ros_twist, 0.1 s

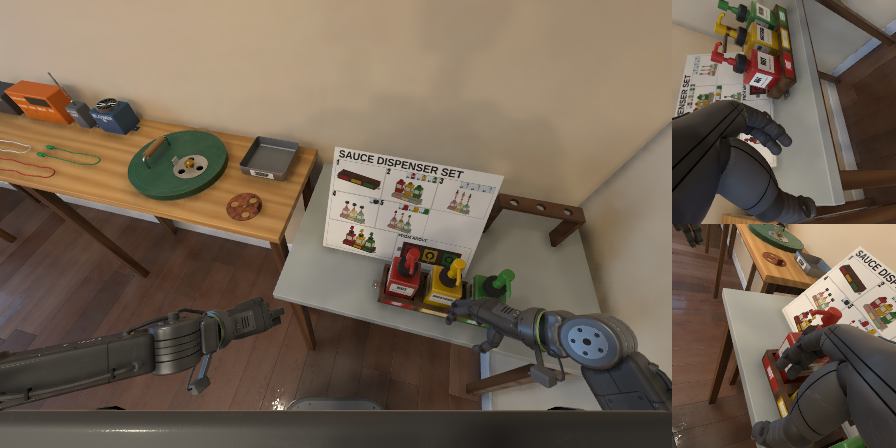R 270 -245 196, -13 25 -96, 83 56 3, 50, tips 13 8 104, 20 71 106, 5 70 105, -8 34 55, -18 33 49. L 309 160 152, 41 11 -91, -26 97 0, 50, tips 12 -8 105, 20 -70 105, 5 -71 105, -8 -34 55, -18 -33 50. Base. Head 0 55. Camera 122 0 769, 57 0 -82, 0 -100 0

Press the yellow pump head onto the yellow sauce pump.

right_twist: {linear: {x: -0.047, y: 0.008, z: -0.088}, angular: {x: 0.18, y: 0.17, z: -0.06}}
right_gripper: {position: 0.050}
right_thumb: {thumb_x: 0.000, thumb_y: 0.000, thumb_z: 0.000}
right_index: {index_x: 0.000, index_y: 0.000, index_z: 0.000}
right_middle: {middle_x: 0.000, middle_y: 0.000, middle_z: 0.000}
right_ring: {ring_x: 0.000, ring_y: -0.010, ring_z: 0.005}
right_little: {little_x: 0.000, little_y: 0.000, little_z: 0.000}
left_twist: {linear: {x: 0.000, y: 0.000, z: 0.000}, angular: {x: 0.00, y: 0.00, z: 0.00}}
left_gripper: {position: 0.050}
left_thumb: {thumb_x: 0.000, thumb_y: 0.000, thumb_z: 0.000}
left_index: {index_x: 0.000, index_y: 0.000, index_z: 0.000}
left_middle: {middle_x: 0.000, middle_y: 0.000, middle_z: 0.000}
left_ring: {ring_x: 0.000, ring_y: 0.000, ring_z: 0.000}
left_little: {little_x: 0.000, little_y: 0.000, little_z: 0.000}
cmd_vel: {linear: {x: 0.000, y: 0.000}, angular: {z: 0.00}}
head: {pan: 0.00, tilt: 0.00}
